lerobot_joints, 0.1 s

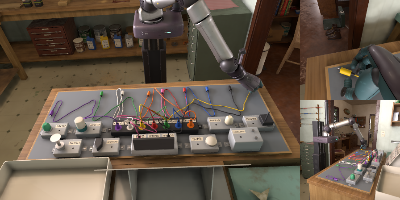R joints -29 72 18 75 62 25 -70, 416 502 938, -48 24 -85, 53 84 -6, 12, tips 18 28 107, 17 66 108, 6 43 74, -10 40 66, -22 39 59. Torso joints 863. Base. Camera 1318 32 1708, -73 -5 -68, 0 100 -6
{"j1.pos": -29.3, "j2.pos": 71.6, "j3.pos": 18.3, "j4.pos": 74.7, "j5.pos": 62.1, "j6.pos": 24.7, "j7.pos": -69.6, "grip.pos": 13, "thumb_x.pos": 17.6, "thumb_y.pos": 27.6, "thumb_z.pos": 106.5, "index_x.pos": 17.4, "index_y.pos": 66.0, "index_z.pos": 108.0, "middle_x.pos": 6.4, "middle_y.pos": 43.2, "middle_z.pos": 74.4, "ring_x.pos": -10.0, "ring_y.pos": 40.2, "ring_z.pos": 66.4, "little_x.pos": -21.7, "little_y.pos": 39.4, "little_z.pos": 59.4, "t1.pos": 862.6, "forward.pos": 0.0, "left.pos": 0.0, "turn_left.pos": 0.0}

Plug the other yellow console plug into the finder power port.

{"j1.pos": -27.4, "j2.pos": 73.0, "j3.pos": 21.7, "j4.pos": 75.0, "j5.pos": 64.0, "j6.pos": 21.8, "j7.pos": -74.5, "grip.pos": 13, "thumb_x.pos": 17.6, "thumb_y.pos": 27.4, "thumb_z.pos": 106.6, "index_x.pos": 18.0, "index_y.pos": 66.5, "index_z.pos": 107.9, "middle_x.pos": 6.4, "middle_y.pos": 43.2, "middle_z.pos": 73.9, "ring_x.pos": -10.0, "ring_y.pos": 40.2, "ring_z.pos": 66.6, "little_x.pos": -21.5, "little_y.pos": 39.4, "little_z.pos": 59.5, "t1.pos": 862.5, "forward.pos": 0.0, "left.pos": 0.0, "turn_left.pos": 0.0}
